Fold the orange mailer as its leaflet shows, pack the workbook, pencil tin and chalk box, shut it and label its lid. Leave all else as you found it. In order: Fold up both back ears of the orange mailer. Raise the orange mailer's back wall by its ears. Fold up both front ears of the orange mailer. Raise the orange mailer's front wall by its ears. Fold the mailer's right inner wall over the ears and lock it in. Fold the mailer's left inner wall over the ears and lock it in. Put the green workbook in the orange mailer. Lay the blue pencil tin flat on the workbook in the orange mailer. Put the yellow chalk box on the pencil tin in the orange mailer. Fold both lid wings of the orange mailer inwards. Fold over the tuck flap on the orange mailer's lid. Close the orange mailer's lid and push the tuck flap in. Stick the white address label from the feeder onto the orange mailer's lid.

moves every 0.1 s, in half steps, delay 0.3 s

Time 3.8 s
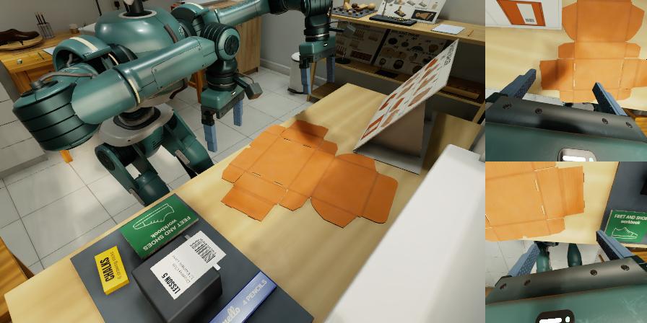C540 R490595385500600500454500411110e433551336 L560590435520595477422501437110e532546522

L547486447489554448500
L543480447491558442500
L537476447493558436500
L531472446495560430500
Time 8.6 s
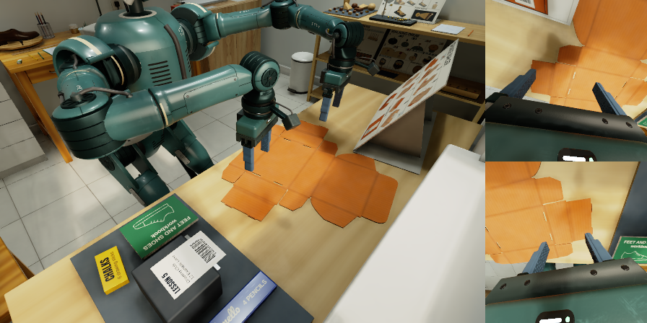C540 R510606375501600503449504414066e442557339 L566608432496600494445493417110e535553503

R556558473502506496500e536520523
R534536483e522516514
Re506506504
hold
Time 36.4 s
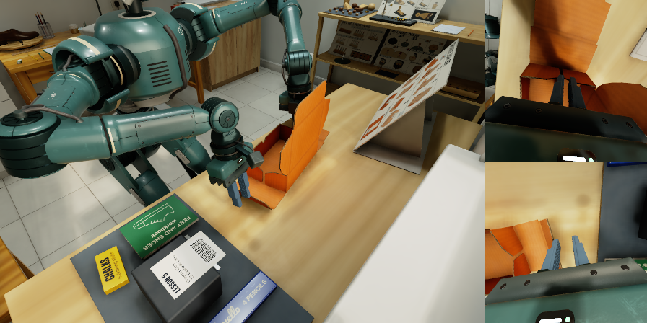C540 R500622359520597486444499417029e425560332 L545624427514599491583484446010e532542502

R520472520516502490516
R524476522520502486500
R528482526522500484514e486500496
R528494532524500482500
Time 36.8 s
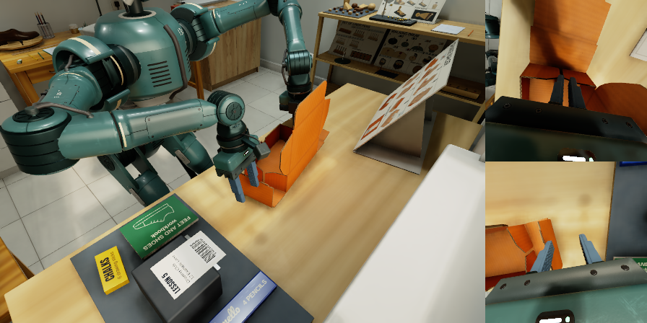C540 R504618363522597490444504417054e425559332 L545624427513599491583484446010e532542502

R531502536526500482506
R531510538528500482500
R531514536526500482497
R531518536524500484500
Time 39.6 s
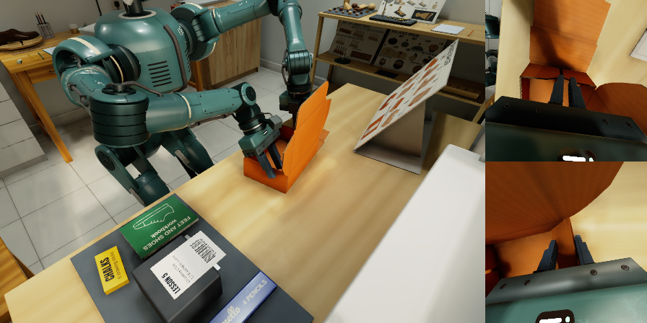C540 R522624383546583468444500417031e451558345 L545624427513599491583484446010e532542502

R496520492498500500490
R492520488 L496524506
R490518484502502504490 L496522506
R492516486502502504490 L496520506
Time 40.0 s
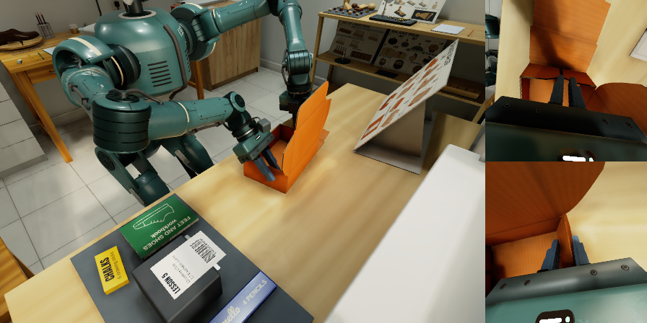C540 R521626383554576464444500417023e451560344 L545624427514599490583483446010e532542502

R492514488500502504491 L496518506
R494514488498502504492 L496516506
R494516490 L496514506
R494522490
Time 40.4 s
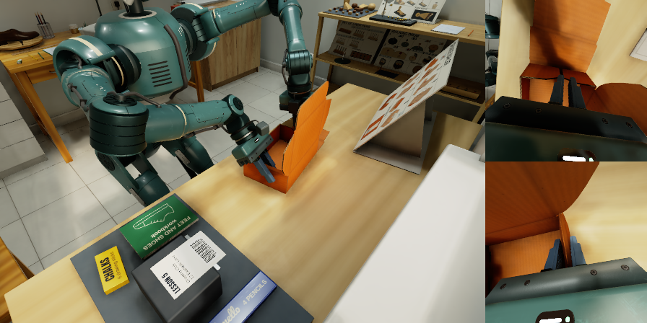C540 R521627382555576465445501417016e450561343 L545624427513599490583484446010e532542503

R494530490 L496512504
R494536492496502508500 L496512504
R496540492494502510500
R496536492488502512503
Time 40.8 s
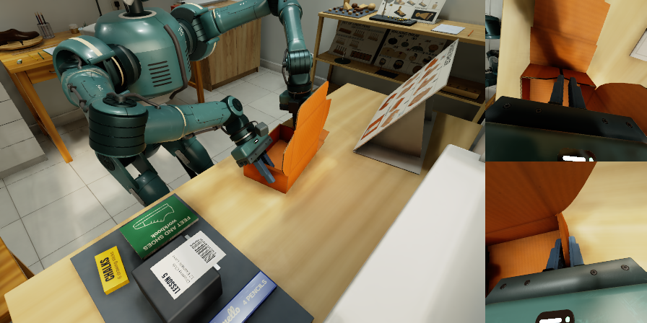C540 R521628381555575464444501417012e450562343 L545623427513599491583484446011e532542502

R494538490484502516500
R496534492486502512500
hold
hold
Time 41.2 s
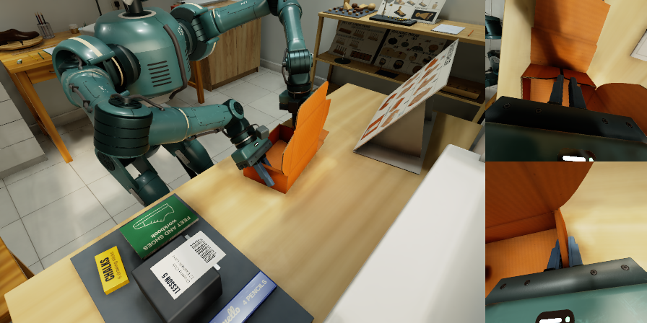C540 R520631381551576460444494417014e453562345 L545623427513599491583484446012e532542502

R500504494506504492506e492498496
R502480496514504486500
R502476496508504488500
R504486498502502492487
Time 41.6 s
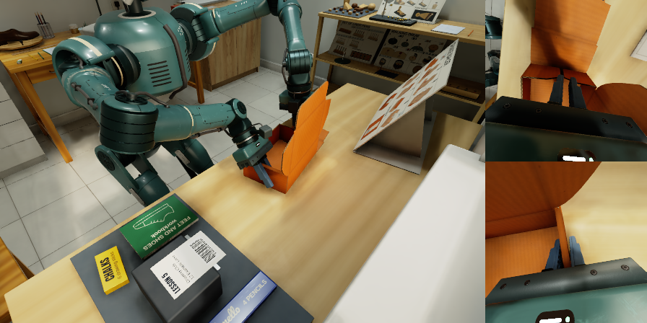C540 R520632381549577459446490417014e453562346 L545623428513599491583485446012e532542502

R502500498
R500504496498502500500
R500504496
R500506498
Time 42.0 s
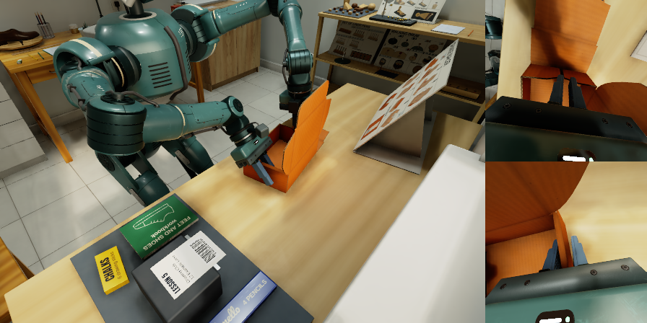C540 R520628381553577465444501417014e449560343 L545623428512599491583485446011e532542503

R500512498500500500497
R500518498
R500526496496502502500
R500534496492502506504
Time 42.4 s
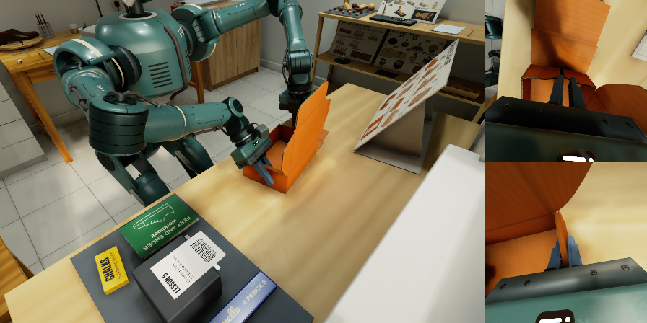C540 R520629381553577464444500417009e450560343 L545623427512599491583485446011e532542503

R498540494488502512500
R498534494484502512500
R498532494488502508500
hold
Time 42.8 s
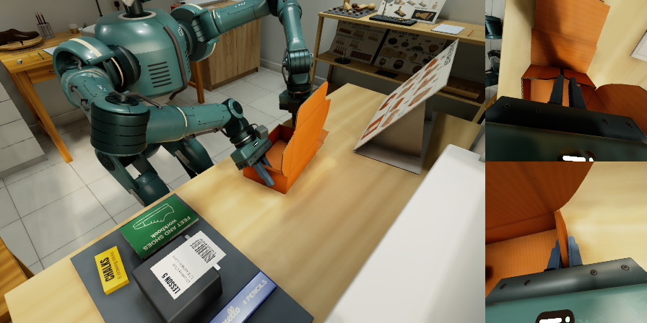C540 R520631381552576462444496417014e452561345 L545623428512599491583485446012e532542503

R500532494494504502500
R500530494
hold
hold
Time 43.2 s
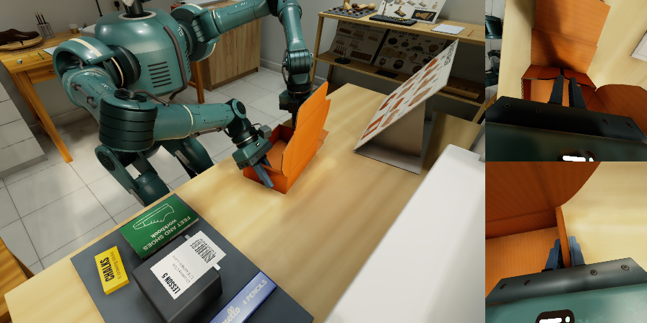C540 R520632381549577459446490417015e453561346 L545623428513599491583485446012e532542503

R500534494
R500536494
R500538494
R500540494
R500540494
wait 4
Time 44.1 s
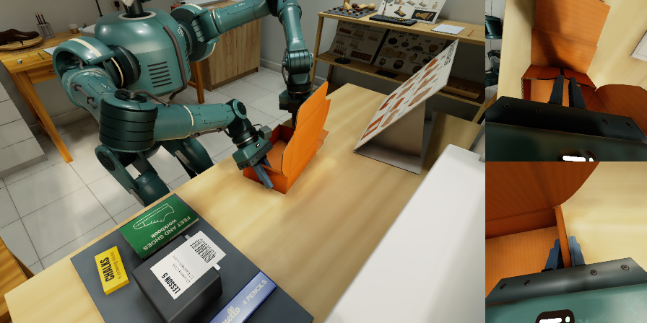C540 R519632381548578459445490417015e453561346 L545623428513599491583485446011e532542503

hold
R504524496504502490494 L498508502502502502503
R506514498512502484500 L498500502502502502488
R504512496508502484500 L498490502
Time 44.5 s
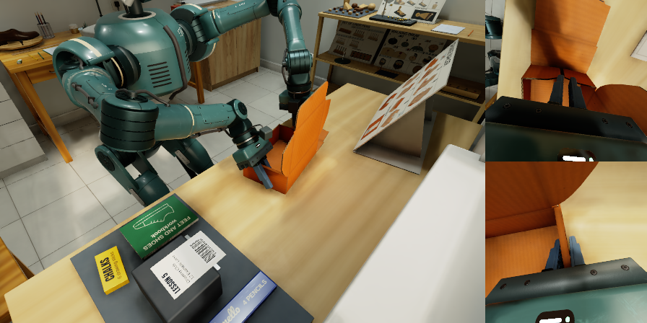C540 R519632381547578459445490417015e454561346 L545623428513599491583485446011e532542503

R504512496 L502478502502506500500
L510468514508532496500
L518468526514560492500e496482518
L523474534518574490500
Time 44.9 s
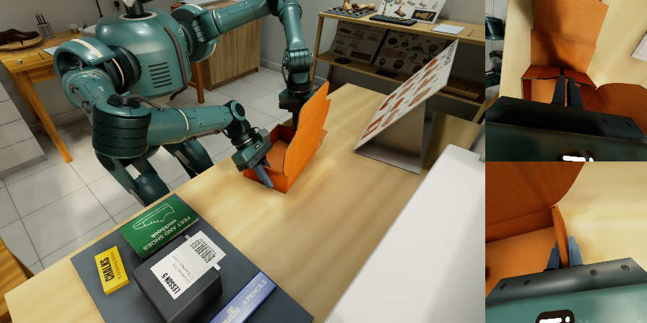C540 R520632381552579466444501417011e450562343 L545622428512599492582486445000e531541504

L525484538518576490500
L525498540518576490500
L527504542518576488500
L527508546518576488500e499502538
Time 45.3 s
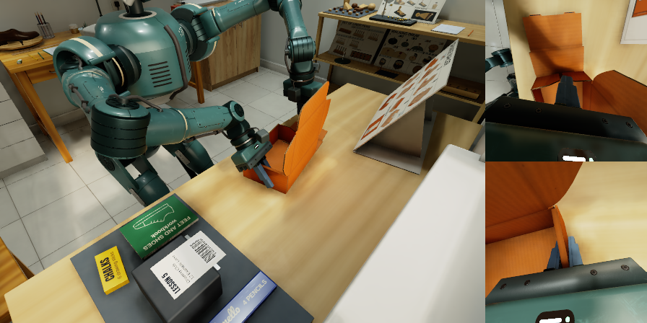C540 R520632381552578465444501417011e450562344 L548615434515599497550489414000e531539509

L527508544516576490500e497502540
L527512542516576490500e497506540
L529516542518574490500
L537528541514558492500
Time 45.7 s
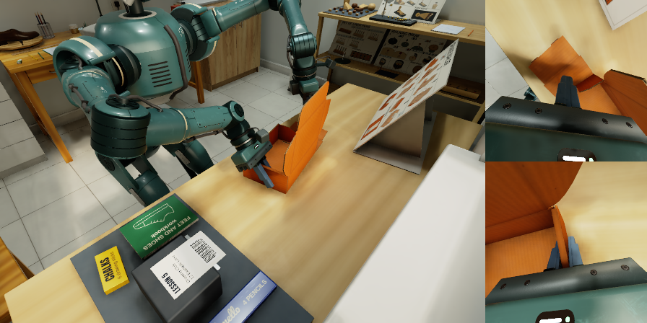C540 R520632381552578465444501417010e450562343 L553615443521598499501499400000e531540515

L543546539510538494500
L542566527504520496500
L534580517e514556504
L520570508
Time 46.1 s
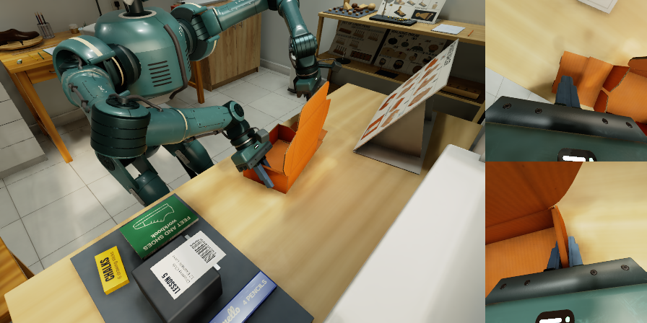C540 R520632381552578465444501417010e450562344 L560619452526596498451511413000e530542524

L508546502
L502522498
hold
hold
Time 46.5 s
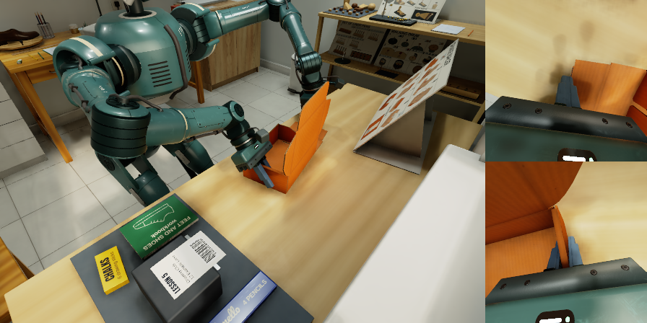C540 R520632381552578465444501417010e450562343 L567635457527596497444514418000e533553525

L490508508500496502500
L480508514500494502500
L478508508502494502500
L484508500
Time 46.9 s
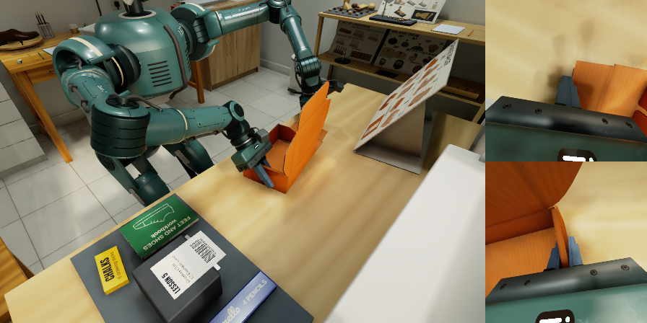C540 R520632381552578465444501417010e450562344 L567636457528596497444514418000e533553526

L490506496502500502500
L492504496
L492492496500500504500
L492480494496500504500
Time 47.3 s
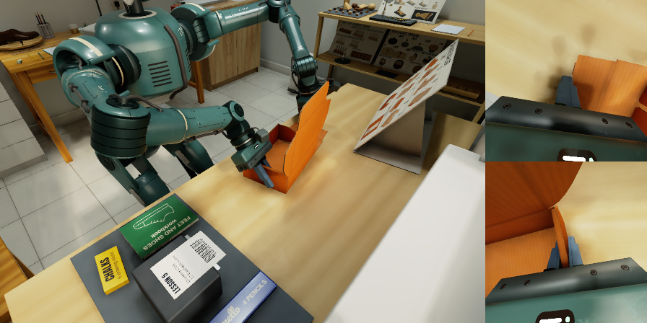C540 R520632381552578465444501417010e450562344 L565636458529596498447514416000e533553526

L492468490494500504500
L490466486492502506512
L490468484490502508500
L490468486488500510520
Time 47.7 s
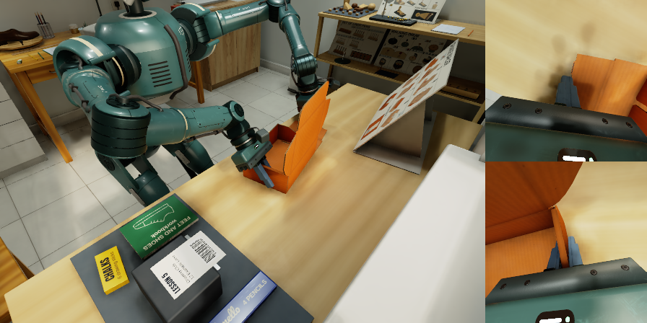C540 R520632381552578465444501417010e450562343 L564633458528596497447513416000e532551528

L486474482488500510500
L484482478490502508509
L482492472
L480502468498500504514
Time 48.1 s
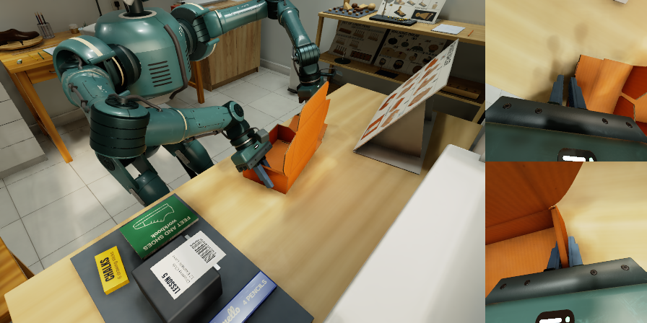C540 R520632381552578465444501417010e450562343 L563625456523597491447505415018e531550531

L484498472
L490486480498500502517
L490476478490500506500
L488472474484500510516
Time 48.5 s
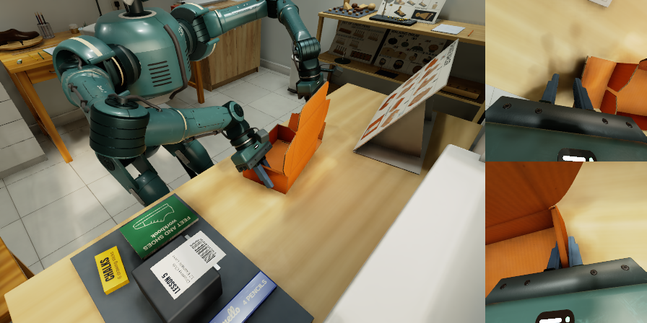C540 R520632381552578465444501417010e450562343 L560623451520597488446501416037e531549528

L488476472480500512500
L484482468476500514514e498506512
L483492462474500518500e500510508
L481500458474500518506
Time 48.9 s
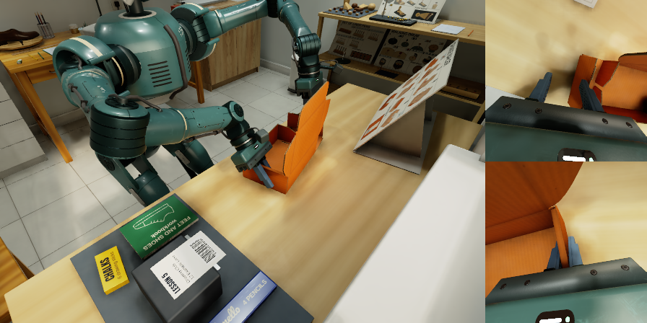C540 R520632381552578465444501417010e450562343 L557618447516597480446491416061e531549530

L479510456474500518500
L479514456474500516497
L481516460476498516500
L481516462480498514488
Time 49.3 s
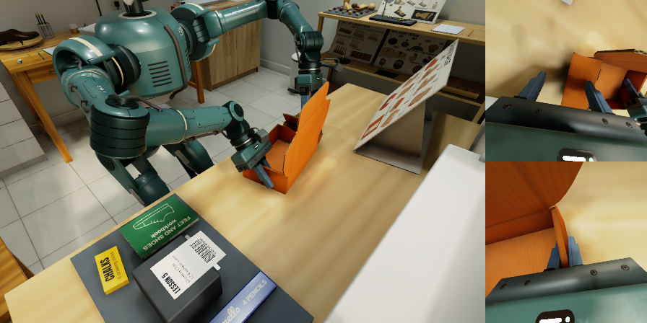C540 R520632381552578465444501417010e450562343 L553616440505593463448471419075e531552531

L483516464486500510500
L483516466492500506489
L484512470494500502500
L488508474498500498496
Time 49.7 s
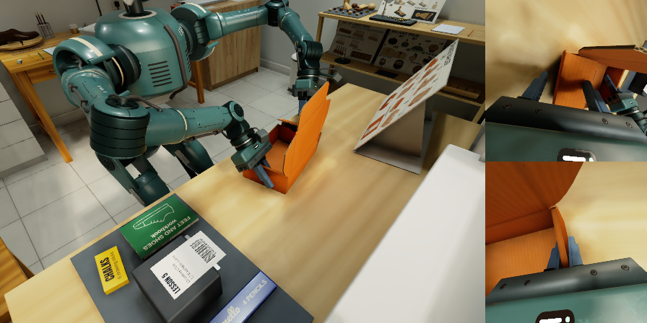C540 R520632381552578465444501417010e450562343 L548619430494584446454450427062e532559531

L494504484504500496500
L500504492510498492500
L502504494518498486500
L504504496524500484500e503462454
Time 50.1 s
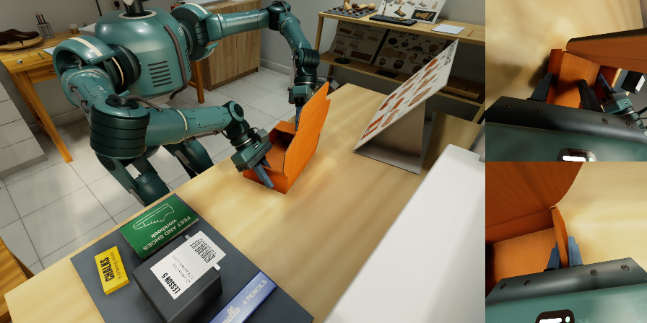C540 R520632381552578465444501417010e450562343 L545621424494582444454447428051e534559527

L504506496528500480500
L504508496528498478500
L502508496528498480500
L504508496528498480497
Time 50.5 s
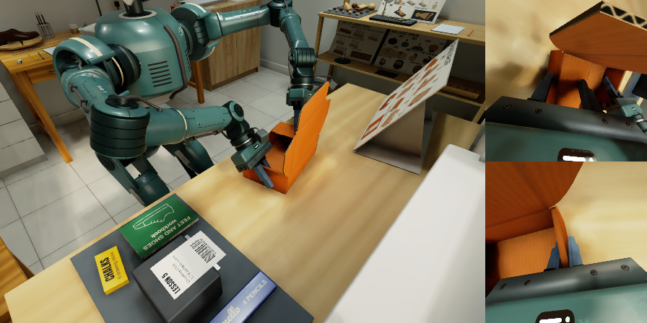C540 R520632381552578465444501417010e450562343 L545621423503590456450463422050e534552518

L504510498524500478500
L506512500518500474497
L506512500506498474500
L504512502492498476495e494484496
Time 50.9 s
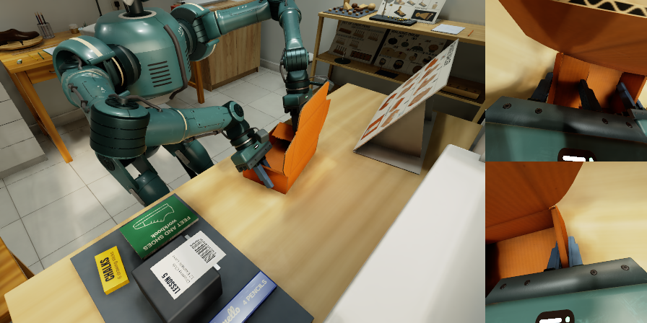C540 R520632381552578465444501417010e450562343 L545622422518595476447489416047e533546506

L504514504486500476500
L502516504486500478493
L504516504486500480500
L504518506488500482494
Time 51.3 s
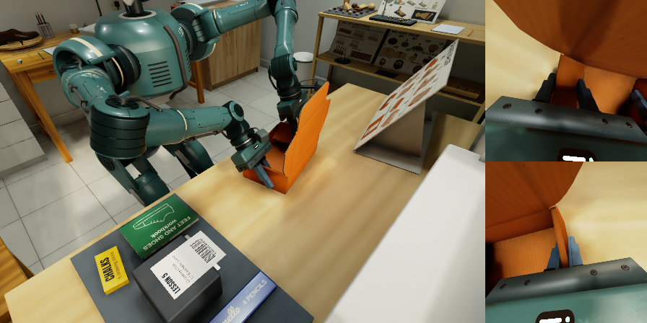C540 R520632381552578465444501417010e450562343 L546624423537590477446500416039e532542504

L506520508490500484500
L506520506492500486493
L506518506494500492500
L508520508500498498490
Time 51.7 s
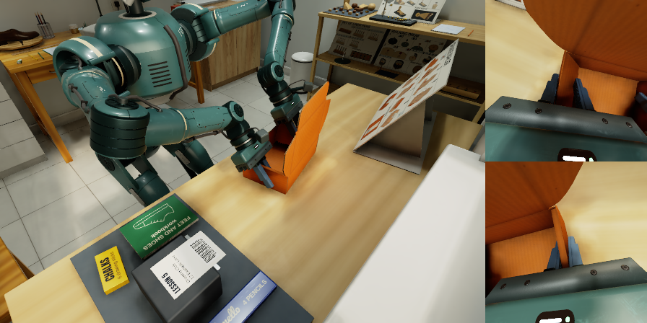C540 R520632381552578465444501417010e450562343 L546627424550580468446500416027e533545505

L510518512
L510514514
L510512512502500502492
L508510510502498502492
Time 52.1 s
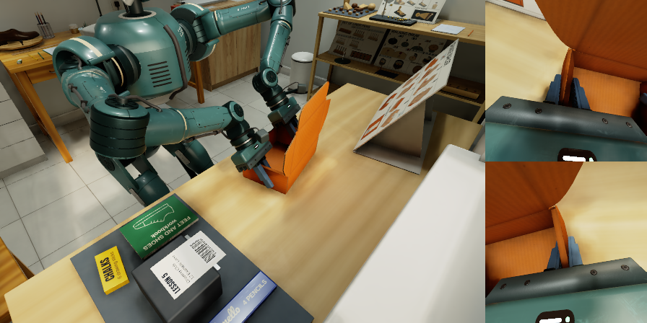C540 R520632381552578465444501417010e450562343 L547629425555576464446500416017e534548507

hold
hold
L508510506504498500497
L508510506504498500497
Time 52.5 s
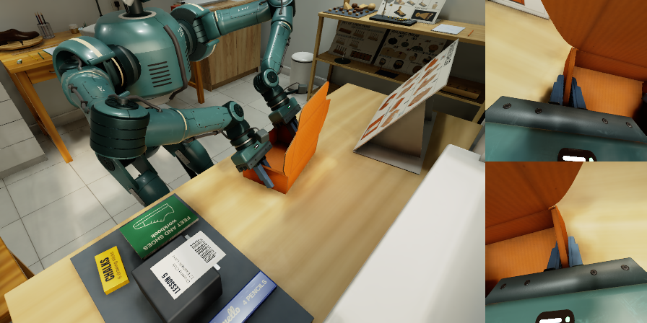C540 R520632381552578465444501417010e450562343 L547629425554576464446499416011e534548508

L508516506504498502497
L508524506
L508532506506498500500
L508540508508498498500
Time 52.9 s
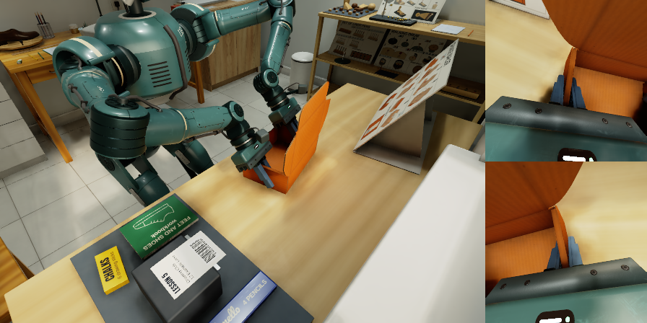C540 R520632381552578465444501417010e450562343 L547629425554576464446499416010e534548508

L508540508512500496503
L508542510518500494500
L508542508518498492500
L508542506
